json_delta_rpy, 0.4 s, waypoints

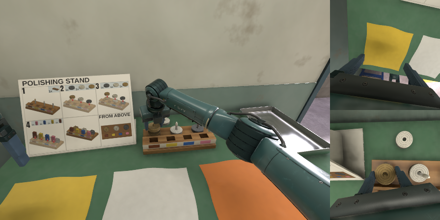R 646 -13 67, 33 7 -94, 25 -97 1, 55. L 368 333 209, -1 0 -100, 1 -100 0, 110. Base. Head -6 31. Camera 119 -9 468, 85 -9 -52, -10 -99 0

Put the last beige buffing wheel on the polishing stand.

{"right": {"position": {"x": 0.0, "y": 0.0, "z": -9.1}, "grip": 0.45}, "left": {"position": {"x": 0.0, "y": -0.3, "z": -0.1}}, "base": {"forward": -1.0, "left": 0.0, "turn_left": 0.0}, "head": {"pan": 0.0, "tilt": 0.1}}
